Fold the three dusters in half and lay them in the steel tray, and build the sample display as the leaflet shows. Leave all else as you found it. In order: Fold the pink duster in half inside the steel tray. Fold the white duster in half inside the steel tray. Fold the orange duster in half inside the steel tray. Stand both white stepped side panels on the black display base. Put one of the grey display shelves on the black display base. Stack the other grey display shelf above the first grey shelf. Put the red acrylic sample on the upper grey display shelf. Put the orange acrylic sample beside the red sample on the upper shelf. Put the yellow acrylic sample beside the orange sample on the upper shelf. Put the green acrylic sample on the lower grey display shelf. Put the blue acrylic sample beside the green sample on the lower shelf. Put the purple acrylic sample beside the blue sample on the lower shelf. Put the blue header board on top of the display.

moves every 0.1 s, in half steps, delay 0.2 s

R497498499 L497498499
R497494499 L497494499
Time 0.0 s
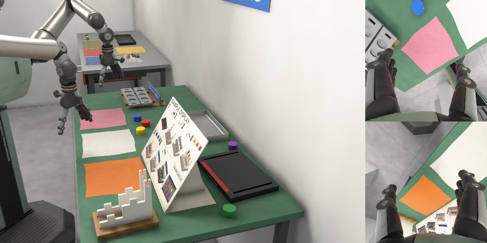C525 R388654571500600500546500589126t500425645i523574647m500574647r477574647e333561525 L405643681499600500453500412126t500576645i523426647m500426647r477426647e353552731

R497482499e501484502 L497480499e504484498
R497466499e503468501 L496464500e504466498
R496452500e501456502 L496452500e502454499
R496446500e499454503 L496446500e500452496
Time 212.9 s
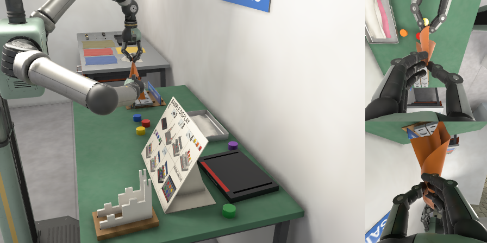C525 R446633641498517598400500498000t500493646i523499645m500509649r477502646e437597498 L440607657500600500402500480000t500509643i523495645m500492646r477495645e376522696

R503470483500494500500 L499500503485500496500
R504466480500494500500 L499500503482498495500
R504468480500494500500 L498500501482498495500
R504466480500494500500 L498500501482500495500
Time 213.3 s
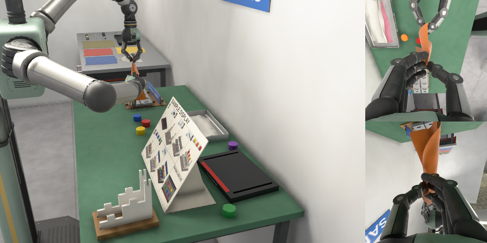C525 R447628637494518598400500493000t500493646i523499645m500509649r477500646e436594495 L440608657503599490402501480000t500509643i523495645m500492646r477495645e373525701

R503464483500492500500 L496502502482500495500
R503462488500494500500 L496502502481500493500e478522534
R501462493500494500500 L496502502480500494500
R500460496500494500500 L496502502480500494500
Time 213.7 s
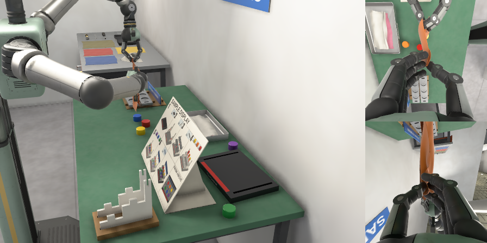C525 R448620633489517598401500489000t500493646i523499645m500509649r477500646e435589491 L440608657507597477402502479000t500509643i523495645m500492646r477495645e369530709

R499462498500494500500 L497502503480500494500
R499460498500494500500 L499500503477500493500
R499460498500496500500 L498502501477500493500
R499460498500496500500 L496504502480500494500
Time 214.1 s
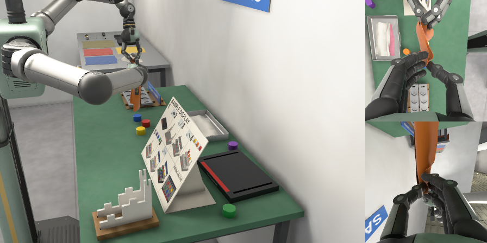C525 R448612633485518597401500485000t500493646i523499645m500510649r477500646e435585490 L440609657511592462402503479000t500509643i523495645m500492646r477495645e363536717

R499462498502494499500e503480503 L496502502482500495500
R499470498 L498500501484500494500
R497478499500498500500 L498500501488500497500
R497484499500498500500 L498500501492500497500
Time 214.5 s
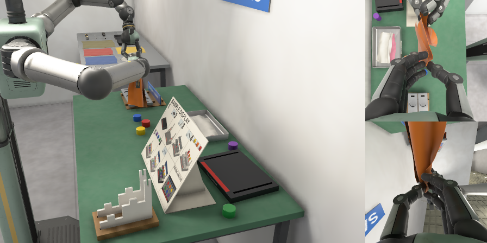C525 R449605632482517597402500482000t500493646i523499645m500510649r477500646e435582490 L440609657515586450402504478000t500509643i523495645m500492646r477495645e358544723

R499492498
L497500497
hold
hold
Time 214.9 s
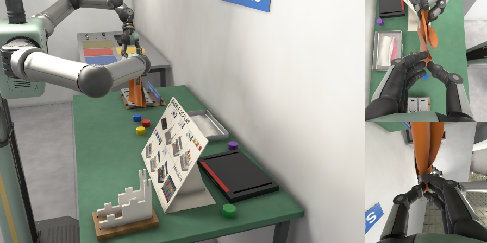C525 R449602633481517597402500480000t500493646i523499645m500510649r477499646e435580490 L440609657517582445403505478000t500509643i523495645m500492646r477495645e356547726

hold
hold
hold
L499498498
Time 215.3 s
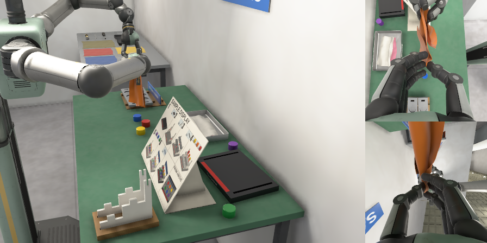C525 R449602632480517597402500480000t500493646i523499645m500510649r477499646e435580490 L440610657517582445403505478000t500509643i523495645m500492646r477495645e356547726

R497498499
hold
hold
hold
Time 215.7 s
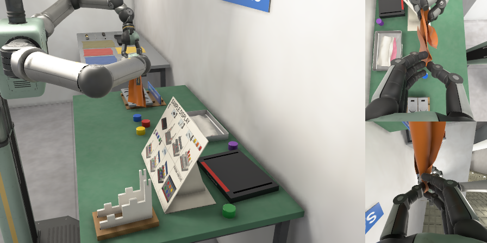C525 R449602632480517597402500480000t500493646i523499645m500510649r477499646e435580490 L441609657517582445403505478000t500509643i523495645m500492646r477495645e356547725

hold
hold
hold
hold
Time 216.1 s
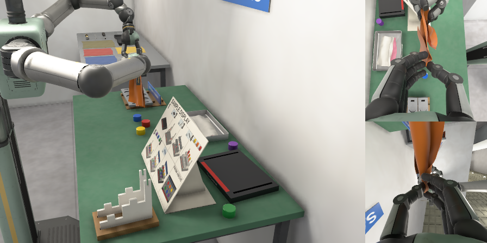C525 R449602633480517597402500480000t500493646i523499645m500510649r477499646e435580490 L441609657517582445403505478000t500509643i523495645m500492646r477495645e356547725

Lt500502500i500496501m500499500r500496501
Lt500509501i500489501m500492500r500489501
Lt500513502i500485502m500488501r500485502
Lt500512502i500487501m500489501r500487501
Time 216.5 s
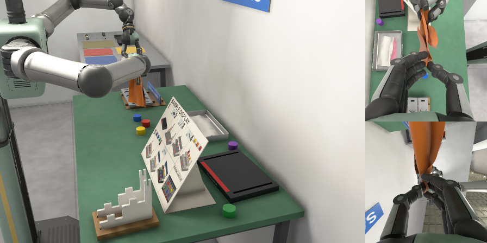C525 R449602633480517597402500480000t500493646i523499645m500510649r477499646e435580490 L441609657517582445403505478001t500510643i523493646m500491646r477493645e356547725

hold
hold
hold
hold
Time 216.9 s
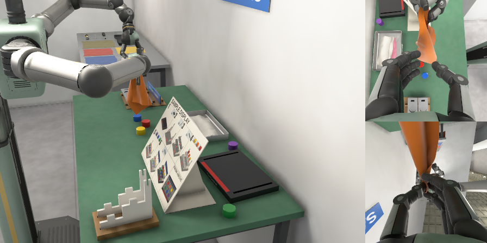C525 R449602633480517597402500480000t500493646i523499645m500510649r477499645e435580490 L441609657517582445403505478024t500522645i523480647m500480647r477479647e356547725

hold
hold
L495498502497500499500t500503500i500497500m500497500r500497500
L493498510493500499500t500507500i500494500m500493500r500494500
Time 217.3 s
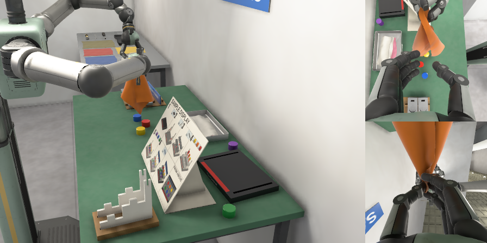C525 R449602632480517597402500480000t500493646i523499645m500510649r477499645e435580490 L441609657517582445403505478025t500523645i523479647m500479647r477479647e356547725

L492496517488500497500t500510500i500491500m500490500r500491500
L491494524484500494500
L489496534479500492500e460532523
L486500537475500494500e457534522
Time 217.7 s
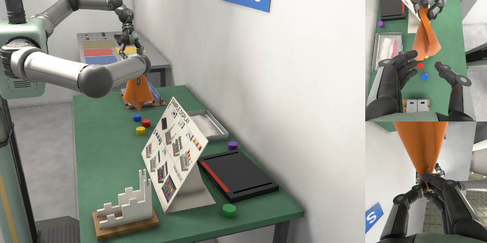C525 R449602632480517597402500480000t500493646i523499645m500510649r477499645e435580490 L440609660518578440403505478039t500529645i523472647m500472647r477472647e353550727

L485510540474500492500
L486518537474500492500
L487528539473500493500
L486534537474500492500
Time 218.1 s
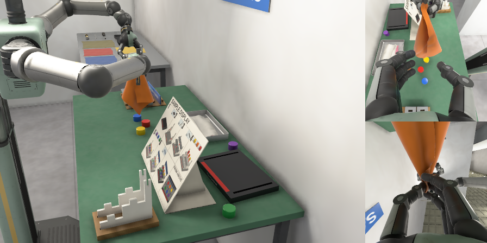C525 R449602633480517597402500480000t500493646i523499645m500510649r477499645e435580490 L438609666522567429403507477046t500533645i523469647m500469647r477469647e343557732

L485538540474500492500
L487538539474500492500
L487534534477500493500
L489528525482500495500
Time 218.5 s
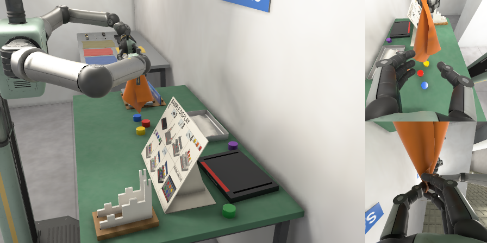C525 R449602633481517597402500480000t500493646i523499645m500510649r477499645e435580490 L435617676525547416403508475046t500533645i523469647m500469647r477469647e336567735

L492520517487500495500
L494512511490500498500
hold
hold
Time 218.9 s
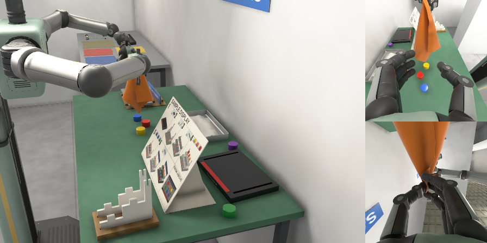C525 R449602633481517597402500480000t500493646i523499645m500510649r477499645e435580490 L433623681527535410404508474046t500533645i523469647m500469647r477469647e333573736

hold
hold
hold
L500496496
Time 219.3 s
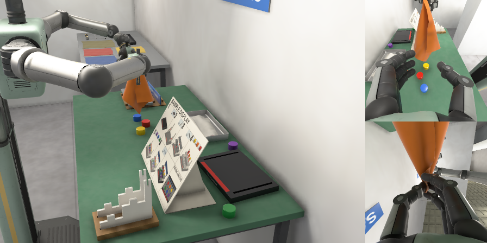C525 R449602633480517597402500480000t500493646i523499645m500510649r477499645e435580490 L433623682527534410404508474046t500533645i523469647m500469647r477469647e333574736

hold
hold
hold
hold
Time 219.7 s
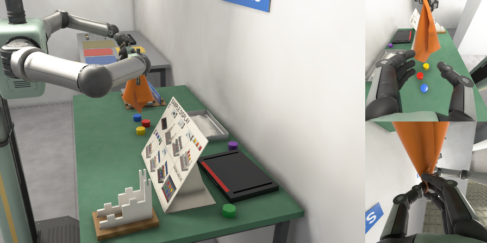C525 R449602633480517597402500480000t500493646i523499645m500510649r477499645e435580490 L433623682527534410404508474046t500533645i523469647m500469647r477469647e333574736

hold
hold
hold
hold
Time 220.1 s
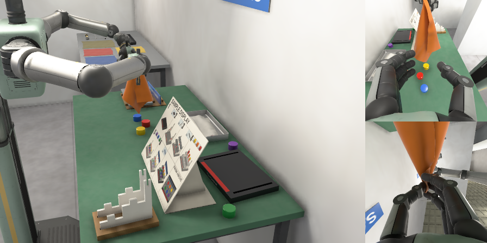C525 R449602633480517597402500480000t500493646i523499645m500510649r477499645e435580490 L433623682527534410404508474046t500533645i523469647m500469647r477469647e333574736

hold
hold
hold
L498504496497500499500t500499500i500501500m500501500
L500512491496500500500t500494498i500503499m500503499r500503499
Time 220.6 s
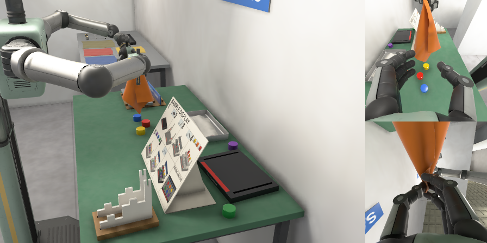C525 R449602633480517597402500480000t500493646i523499645m500510649r477499645e435580490 L433623682527534410404508474046t500533645i523469647m500469647r477469647e333574736

L500524487493500499500t500498500i500502500m500502500r500501500
L503534483488500499500t500496500i500502500m500502500r500502500
L505544478485502500500t500491498i500505499m500505499r500505499
L505548473485502500500t500499500i500501500m500501500r500501500
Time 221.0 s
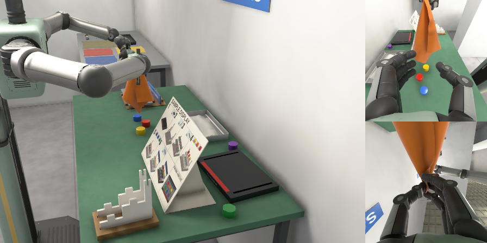C525 R449602633480517597402500480000t500493646i523499645m500510649r477499645e435580490 L434627680527530409404507474041t500530645i523471647m500471647r477471646e334575736

L505550473484500499500e531534495
L504550474482500499500t500504501r500499501e532540492
L504550474482500499500e531548490
L504550474483500501500
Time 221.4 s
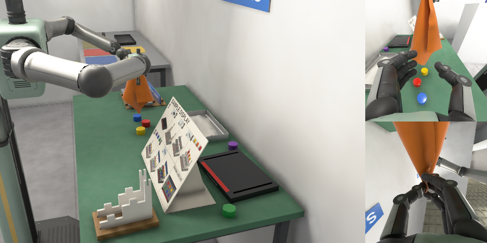C525 R449602633481517597402500480000t500493646i523499645m500510649r477499645e435580490 L435636675526520406403504475036t500527644i523473646m500473646r477473646e340582735

L503546477485500500500
L502536481488500499500
L502526486491500500500
L502516490493500499500
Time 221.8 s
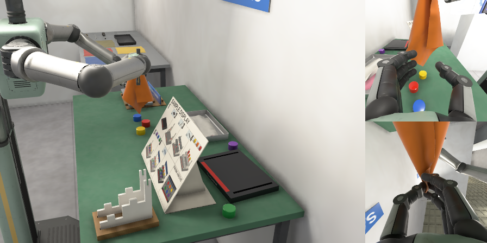C525 R449602633481517597402500480000t500493646i523499645m500510649r477499645e435580490 L437646670525508404403501475039t500529645i523473647m500472647r477472647e346592733

L498508492
hold
hold
hold
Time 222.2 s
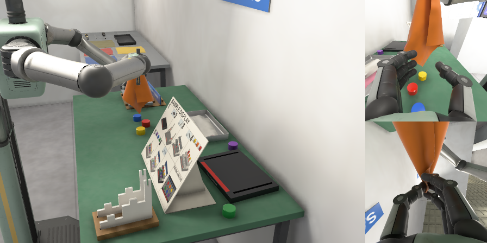C525 R449602633480517597402500480000t500493646i523499645m500510649r477499645e435580490 L437651668525503403403500475039t500529645i523473647m500472647r477472647e348598731

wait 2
L500496496500502500500
L503492492503508501500
L508488488503514501500
L510484482502520499500
L514482478502526499500
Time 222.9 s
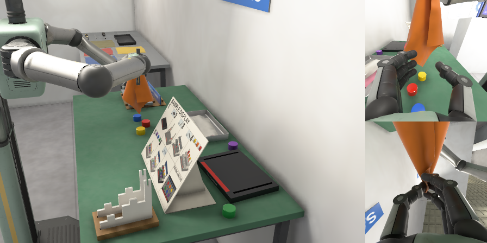C525 R449602633481517597402500480000t500493646i523499645m500510649r477499645e435580490 L437650668523504403403500477039t500529645i523473647m500472647r477472647e349597731

L517478475504530500500
L516476473504532500500
L514476474504532500500
L514478474503530501500
